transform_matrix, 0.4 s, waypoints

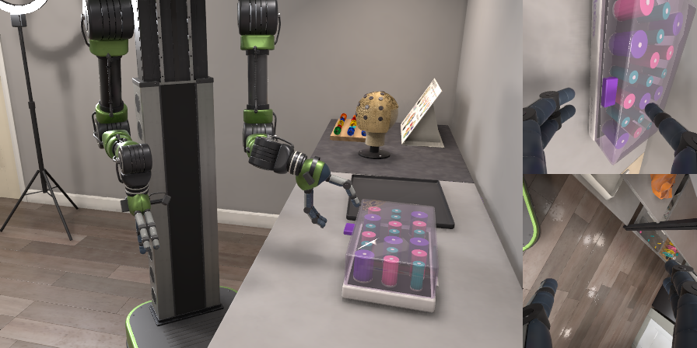R 334 -220 32, 49 0 -87, 87 0 49, 126, tips 0 -75 146, 12 74 147, -12 74 147. L 560 221 140, 41 44 -80, 54 59 60, 85, tips 0 52 145, 12 -50 146, -12 -50 146. Base. Camera 1506 -439 636, -85 40 -33, 43 90 0
right matrix: 0.003 0.869 0.495 0.334 1.000 -0.004 0.002 -0.220 0.004 0.495 -0.869 0.032; gripper: 0.126; thumb: 0.000 -0.075 0.146; index: 0.012 0.074 0.147; middle: -0.012 0.074 0.147
left matrix: -0.738 0.537 0.409 0.560 0.675 0.589 0.444 0.221 -0.002 0.603 -0.798 0.140; gripper: 0.085; thumb: 0.000 0.052 0.145; index: 0.012 -0.050 0.146; middle: -0.012 -0.050 0.146
base: 0.000 0.000 0.000

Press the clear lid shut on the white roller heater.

right matrix: 0.003 0.872 0.490 0.335 1.000 -0.003 0.000 -0.219 0.001 0.490 -0.872 0.032
left matrix: -0.739 0.538 0.406 0.556 0.674 0.593 0.440 0.216 -0.004 0.599 -0.801 0.186
